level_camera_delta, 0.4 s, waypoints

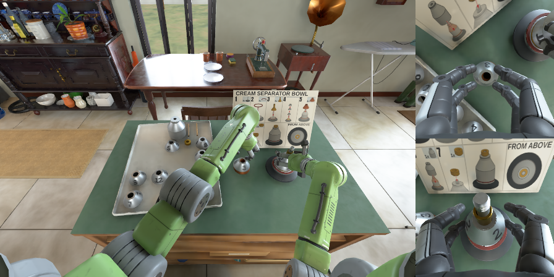R 357 611 479, -5 63 77, 100 3 3, 70, tips 18 -43 147, 18 43 147, -18 45 147, -18 -44 147. L 165 594 494, 18 96 21, 77 0 -64, 30, tips 18 23 146, 18 -23 147, -18 -23 146, -18 23 146. Base. Camera 702, 0 72 70, 100 0 0

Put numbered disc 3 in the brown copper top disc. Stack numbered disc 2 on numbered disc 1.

R500526501500500499501i500500500m500476497r500524497 L500500500500500500499t500500500i500500499m500500500r500500500 B500500500
